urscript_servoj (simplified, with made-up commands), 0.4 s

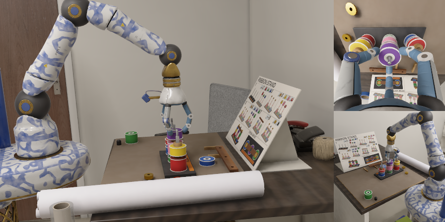R joints 25 25 10 100 -5 55 -57, 502 -138 136, 0 0 -100, 71 70 0, 49, tips 0 -32 146, 28 16 146, -29 16 146. Torso joints 528. Base. Camera 68 -1286 449, 33 92 -20, 94 -35 -5
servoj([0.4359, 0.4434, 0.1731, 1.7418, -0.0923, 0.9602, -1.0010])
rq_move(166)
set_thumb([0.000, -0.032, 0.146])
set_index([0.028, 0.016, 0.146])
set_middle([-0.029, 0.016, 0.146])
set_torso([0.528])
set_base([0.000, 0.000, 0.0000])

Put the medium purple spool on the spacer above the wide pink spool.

servoj([0.4360, 0.4425, 0.1731, 1.7434, -0.0921, 0.9579, -1.0010])
rq_move(155)
set_thumb([0.000, -0.035, 0.146])
set_index([0.032, 0.018, 0.146])
set_middle([-0.032, 0.018, 0.146])
